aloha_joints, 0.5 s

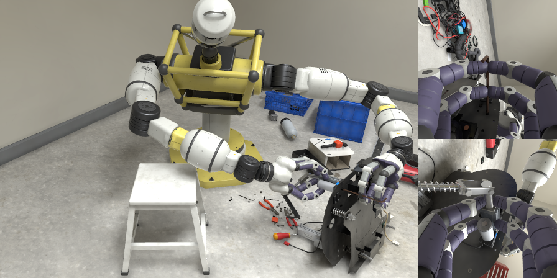R joints 112 -13 -106 68 -7 30 75, 600 532 347, -37 88 -29, -34 17 93, 12, tips 29 -15 233, 29 23 235, -29 28 234, -29 -31 234. L joints 146 112 -127 109 -30 32 -88, 745 697 388, 83 -51 -23, 11 -25 96, 0, tips 29 11 209, 29 -10 209, -29 -10 209, -29 11 209. Torso joints 13. Camera 1892 289 1221, -86 -15 -49, -18 98 2
[2.556, 1.962, -2.216, 1.901, -0.523, 0.551, -1.531, 0.00, 0.029, 0.011, 0.209, 0.029, -0.010, 0.209, -0.029, -0.010, 0.209, -0.029, 0.011, 0.209, 1.962, -0.223, -1.844, 1.191, -0.121, 0.522, 1.306, 0.06, 0.029, -0.015, 0.233, 0.029, 0.023, 0.235, -0.029, 0.028, 0.234, -0.029, -0.031, 0.234, 0.013]

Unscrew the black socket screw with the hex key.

[2.258, 1.863, -1.825, 1.997, -1.181, 0.663, -0.770, 0.00, 0.029, -0.002, 0.200, 0.029, 0.011, 0.195, -0.029, 0.011, 0.195, -0.029, -0.010, 0.195, 1.976, -0.227, -1.854, 1.189, -0.120, 0.526, 1.321, 0.00, 0.030, 0.008, 0.222, 0.028, -0.019, 0.212, -0.030, -0.007, 0.219, -0.030, 0.007, 0.218, 0.013]
